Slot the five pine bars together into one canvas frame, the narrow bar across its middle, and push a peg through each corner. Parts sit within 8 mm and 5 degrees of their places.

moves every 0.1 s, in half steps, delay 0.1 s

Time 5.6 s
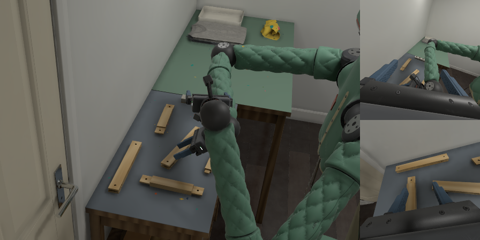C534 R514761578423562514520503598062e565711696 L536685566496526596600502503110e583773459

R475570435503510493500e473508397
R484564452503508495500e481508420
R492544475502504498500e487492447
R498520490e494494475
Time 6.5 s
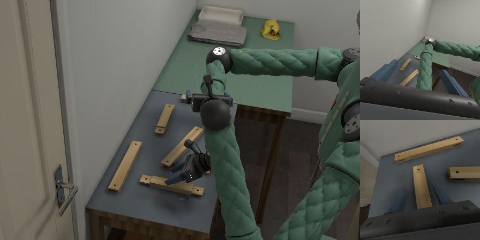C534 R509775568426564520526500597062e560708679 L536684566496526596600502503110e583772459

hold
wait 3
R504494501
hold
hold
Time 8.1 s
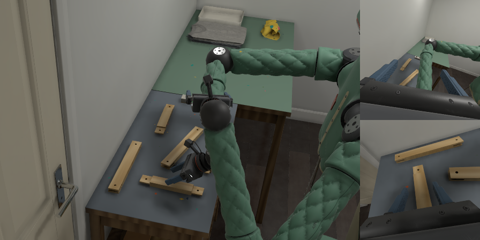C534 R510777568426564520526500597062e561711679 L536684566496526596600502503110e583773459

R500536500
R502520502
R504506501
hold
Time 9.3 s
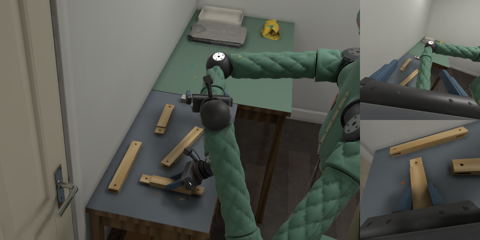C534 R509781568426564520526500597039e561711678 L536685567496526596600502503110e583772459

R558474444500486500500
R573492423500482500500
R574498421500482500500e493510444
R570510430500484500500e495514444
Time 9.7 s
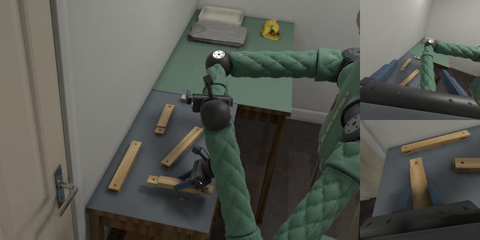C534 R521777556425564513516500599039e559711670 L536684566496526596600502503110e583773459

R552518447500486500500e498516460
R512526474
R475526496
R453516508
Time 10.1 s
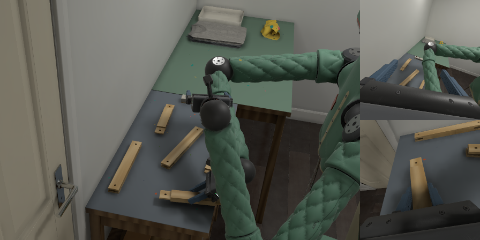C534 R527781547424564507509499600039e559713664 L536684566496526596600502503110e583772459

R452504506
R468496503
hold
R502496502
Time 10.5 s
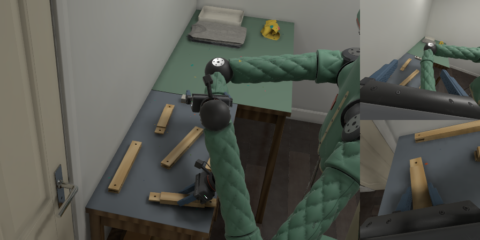C534 R519783547424565507509499600039e559713665 L536684566496526596600502503110e583772459

hold
hold
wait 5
L503496506
L504496510500502500500
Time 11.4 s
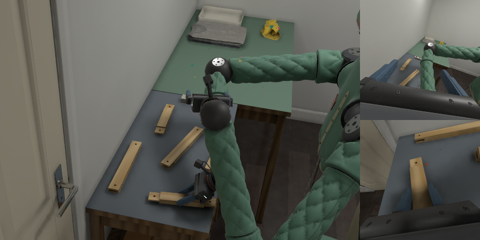C534 R519783548424564507509499600039e559714665 L536684567496526596600502503110e583772459

L503496516500506502500e493500505
L502498522498508502500e489494506
L502498526498508502500e487490506
L503498532498510502500e483490509
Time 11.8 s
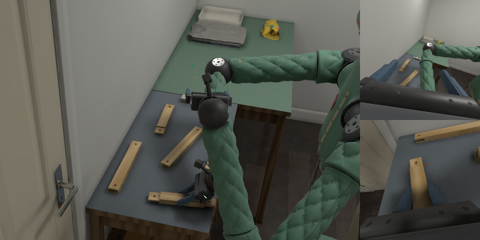C534 R519783548424564507509499600039e559714665 L536684570501527596600503498110e580770460

L504500538498512502500e479486509
L503500542496514503500e476482512
L503500546496516503500e474478512
L504502550496518503500e472476513
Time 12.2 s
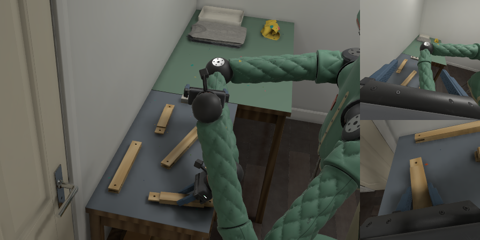C534 R519783548424564507509499600039e559713665 L536685577508528596599504490110e575766462

L505504554496518503500e469474511
L503506556496518503500e470472513
L505506558496518503500e468468513
L506510560496520503500e467464511
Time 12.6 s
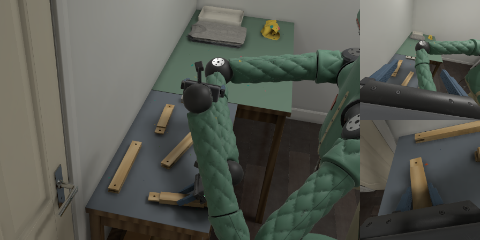C534 R519783548424564507509499600039e559713665 L536687588520531593597506477110e568759464

L504512560496520503500e465460512
L504516560496520503500e466456514
L502518561494518503500e466454514
L501522559494518501500e467450511
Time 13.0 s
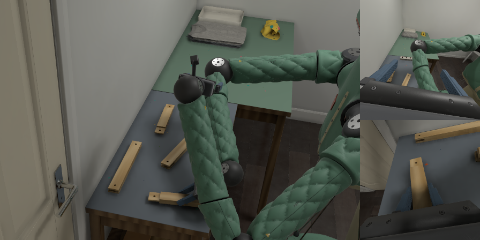C534 R519783548424564507509499600039e559714665 L536690601533534588593506463110e561749467

L501524555494518501500e469448511
L498528553494516501500e469446511
L496532551492514501500e471444509
L491536546492514501500e471442511
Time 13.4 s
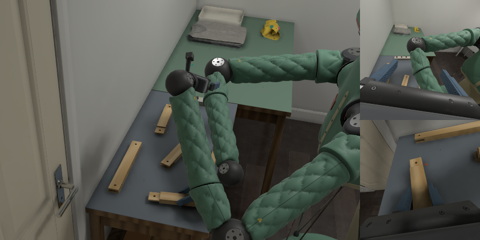C534 R519783548424564507509499600039e559714665 L535697613544538581587504450110e554737469

L488536540492512501500e475440508
L485540535494510501500e479440505
L482542529492508501500e481440505
L478544526492506501500e481440507
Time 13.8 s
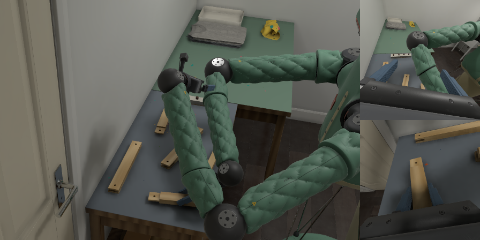C534 R519783548424564507509499600039e559714665 L532705619550542576583502444110e549724470

L475544520492504501500e483438507
L471546511492504501500e486440504
L468544503492502501500e490442502
L463544498492500501500e492444501
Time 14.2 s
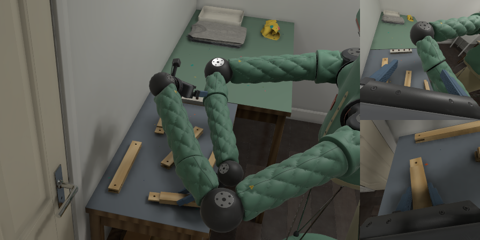C534 R519783548424564507509499600039e559714665 L526716623553546571581499441110e547710470

L461540494492498503500e494446501
L460540488492498503500e494444503
Re502508498 L459538482492496503500e496448503
Re500500498 L456536477493496505500e496452503
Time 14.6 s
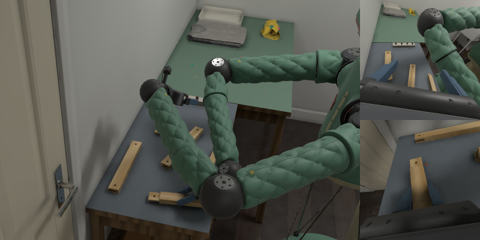C534 R519783548424564507509499600039e559714665 L517725620551550570581497442110e546698469

Re499498496 L455532473495494505500e498456502
L459528470495494505500e499460504
L459524470495494505500e500464502
L461522470495494505500e499464506
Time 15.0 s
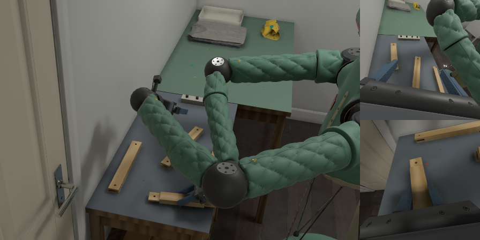C534 R519783547424565507509499600039e559713665 L508731614547554570584498445110e547688468

L460520468495494505500e501464504
L467518469495494505500e501472504
L469512471497494505500e499476506
L473510472497496505500e499486504
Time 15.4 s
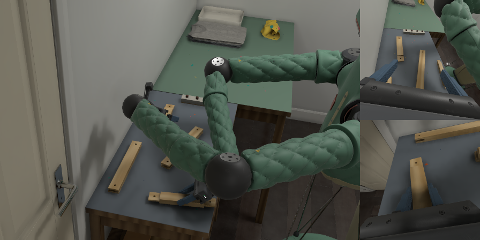C534 R519783548424564507509499600039e559713665 L501735608543557570586499449110e548680467

L478506475496496503500e497490507
L483506481496496503500e497492507
L485504484e497496507
L490500489498498502500e495498509
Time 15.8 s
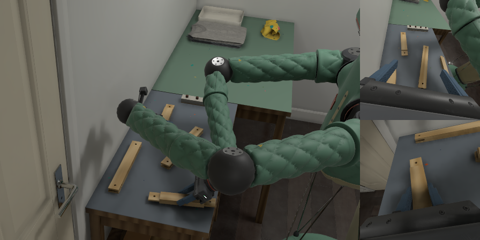C534 R519783548424564507509499600039e559713665 L496737603540559570587500451110e549677466

L495500493e495500509
hold
hold
hold
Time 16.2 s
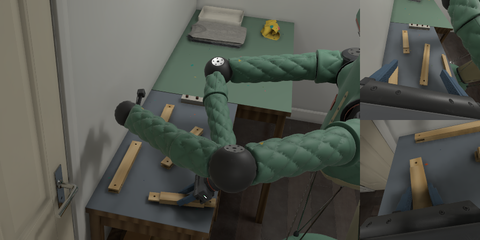C534 R519783548424564507509499600039e559713665 L494738602539560570587500452110e550675466

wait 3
L505494503
L507492503
hold
hold
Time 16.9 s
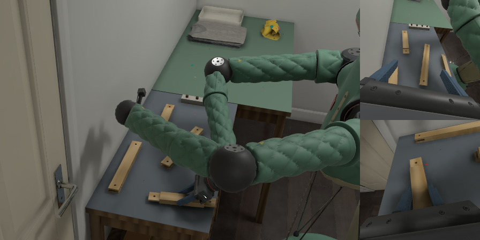C534 R519783548424564507509499600039e559713665 L495737602539560570587500451110e550675466

hold
L519522515500500500460
L539546530500500500460
L556570544500500500460
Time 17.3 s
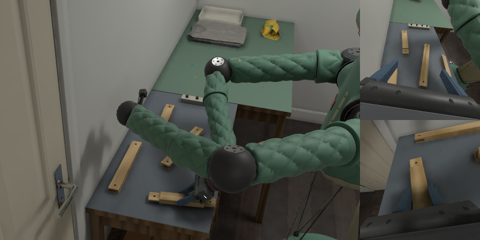C534 R519783548424564507509499600039e559713665 L498742604539559570587500451087e549677467

L562576547500500500475e481536523
L565580548e480536528
L565580548e479536532
L567582548
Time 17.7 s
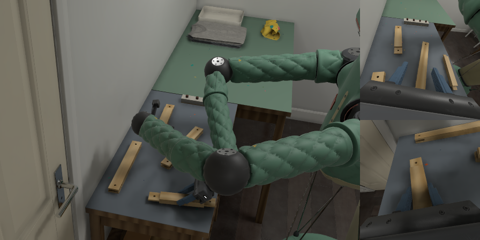C534 R519783548424564507509499600039e559713665 L512761615539559570587500451062e546683471

L562576545
L548568535
L532556523
L514530512
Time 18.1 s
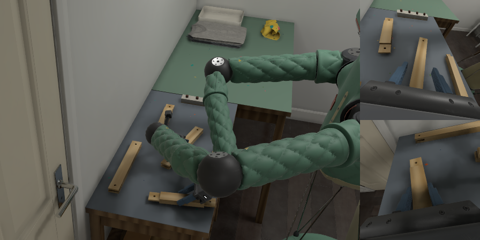C534 R519783548424564507509499600039e559713665 L520773621539559570587500451062e543690475

hold
hold
L502496500
hold
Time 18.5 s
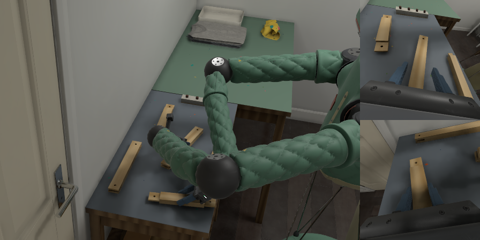C534 R519783548424564507509499600039e559713665 L521775622539559570587500451062e543691476

R502496502
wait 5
L502518500
L502538500e494530511
L504548499
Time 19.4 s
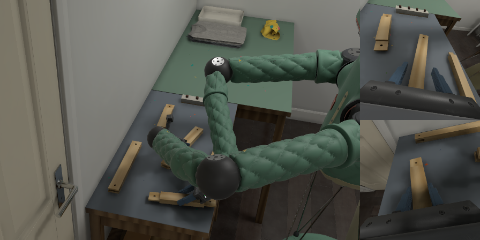C534 R519783548424564507509499600039e559713665 L521779621539559570587500451062e542693476

L502538500
L502524500
hold
hold
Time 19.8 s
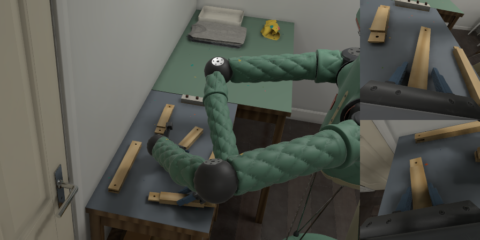C534 R519783548424564507509499600039e559713665 L521784621539559570587500451062e542696477

L502496502500500502460
L502498502500500502460
L502498500500500500460
L502496500500500500460
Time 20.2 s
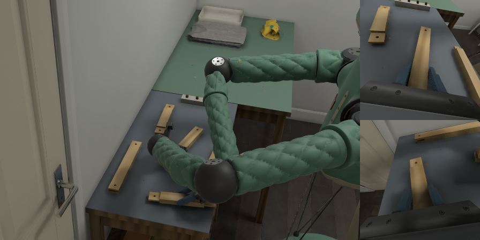C534 R519783548424564507509499600039e559713665 L521784621539559570587500451039e542696477

L502496500500500500490
L502496502500500500490
L502492502498500500490
L502470502
L500446500500498500500
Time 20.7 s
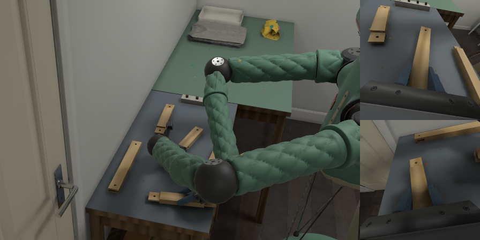C534 R519783548424564507509499600039e559713665 L520784621539560570587500451039e542694477

L490434485500494500500e509474482
L476440467500490500500e516476471
L458462442500486500500e525490453
L443484424502480500500e531508442
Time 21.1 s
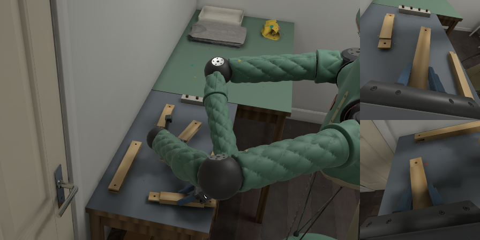C534 R519783548424564507509499600039e559713665 L517773617535560572590500456039e546688470

L434494416502478500500
L436498415500478500500
L436498415498476500500
L433496414500476500500e531512454
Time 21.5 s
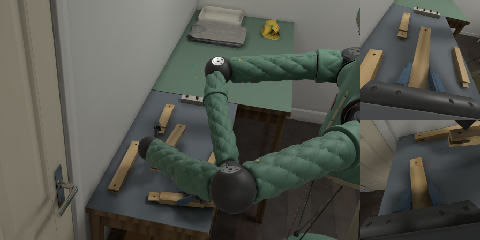C534 R519783548424564507509499600039e559712665 L503772599524559577595500470039e554689457

L436496415500476500500e526510463
L438500419500478500500e527512465
L448512431500482502500e519520477
L462526451500486500500
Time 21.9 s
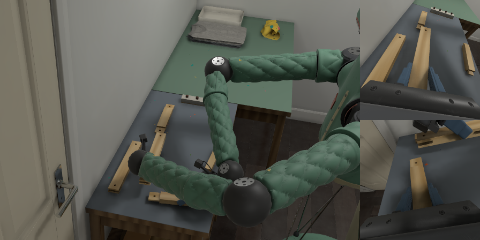C534 R519783548424564507509499600039e559713665 L489773580510559580599500487039e560690449

L477542473
L492550491
L502544500
L504532501500498502500
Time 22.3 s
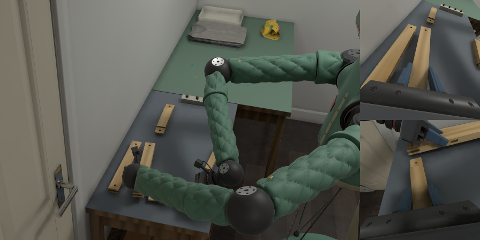C534 R519783548424564507509499600039e559713665 L486782576508559580600499491039e560695449

hold
L504500501
hold
hold
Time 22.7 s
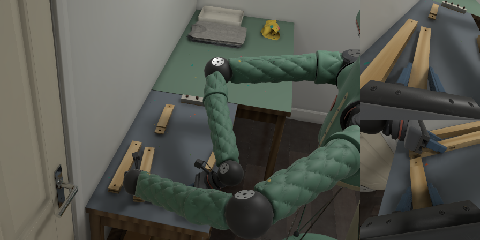C534 R519783548424564507509499600039e559713665 L486784576507559580600500492040e560696449

R490504502
R480508503500498500500
R476508504
R478500504
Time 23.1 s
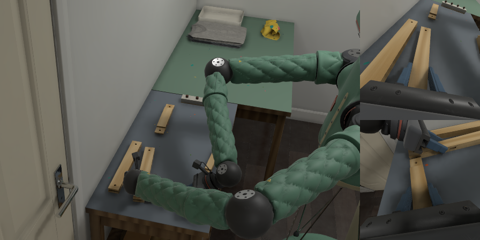C534 R516784548424564506508499600039e559714666 L486785576507559580600500492039e560696449

R474500504500500500500
R470500505
R468500505
R467500507
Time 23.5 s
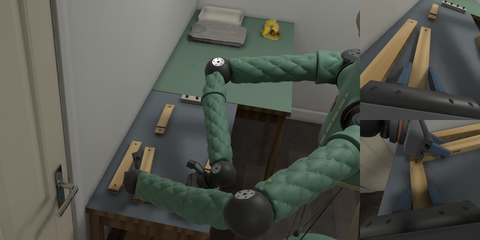C534 R511784548423564506508500600039e559714666 L486785576507559580600500491039e560696449

R467500507
R470500505e499498496
R480500503
R494500503
